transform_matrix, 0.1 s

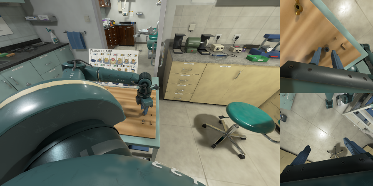R 384 -244 326, 0 0 -100, 0 100 0, 110. L 345 343 57, 0 -1 -100, -31 -95 1, 33. Base. Head 50 40. Camera 83 65 515, 49 59 -65, 77 -64 0
right matrix: -1.000 0.000 0.000 0.384 0.000 1.000 0.000 -0.244 0.000 0.000 -1.000 0.326; gripper: 0.110
left matrix: 0.951 -0.308 0.002 0.345 -0.308 -0.951 -0.007 0.343 0.004 0.006 -1.000 0.057; gripper: 0.033
base: 0.000 0.000 0.000
head: 0.880 0.706

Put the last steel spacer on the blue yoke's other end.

left matrix: 0.951 -0.308 0.004 0.346 -0.308 -0.951 -0.007 0.343 0.006 0.005 -1.000 0.042
